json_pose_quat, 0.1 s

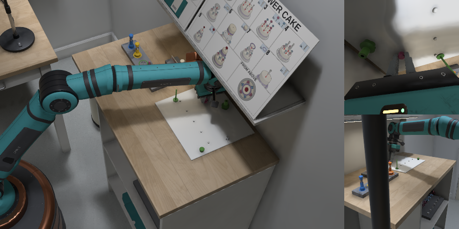R 952 -190 29, 5 24 -97, -98 20 0, 17. Camera 226 -1099 1415, 33 52 -79, 87 -48 4
{"arm": {"position": [0.952, -0.190, 0.029], "rotation": [0.096, -0.628, 0.768, 0.078], "gripper": 0.017}}

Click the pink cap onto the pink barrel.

{"arm": {"position": [0.884, -0.185, 0.030], "rotation": [0.101, -0.569, 0.813, 0.071], "gripper": 0.000}}
